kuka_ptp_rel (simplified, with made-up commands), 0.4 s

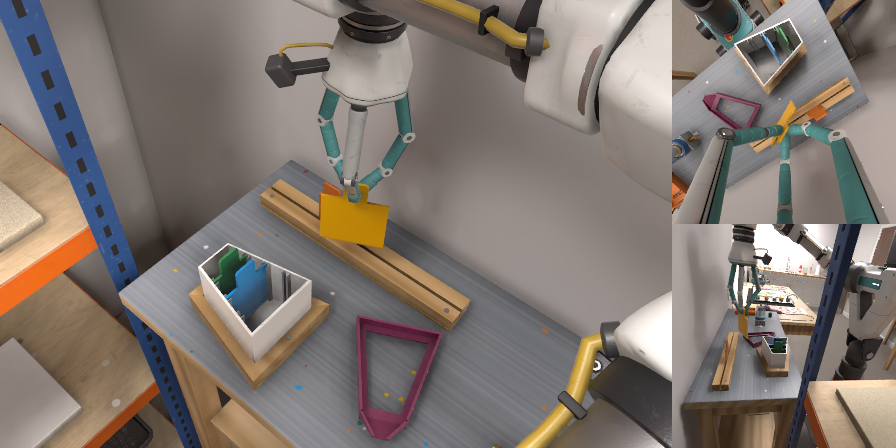R joints 127 22 -105 104 118 -81 54, 551 -1 1032, 1 0 -100, 93 37 1, 0, tips 0 -7 198, 5 3 198, -2 3 199. Torso joints 285. Camera 154 -228 1503, 55 35 -76, 58 -82 4

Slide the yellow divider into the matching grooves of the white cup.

PTP_REL {A1 -0.80, A2 0.38, A3 6.39, A4 8.14, A5 0.43, A6 -1.90, A7 -21.90}
GRIP(34.8)
